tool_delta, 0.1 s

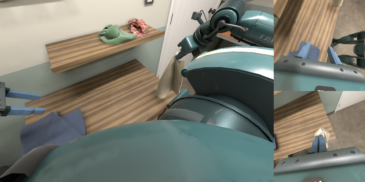R 198 270 421, -22 87 44, 90 0 44, 3. L -329 288 175, 44 82 37, 64 0 -77, 58. Base. Head -43 52. Camera 1394, 0 78 62, 100 0 0

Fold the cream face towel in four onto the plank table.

R503484523502500498499 L500500500 B500500500
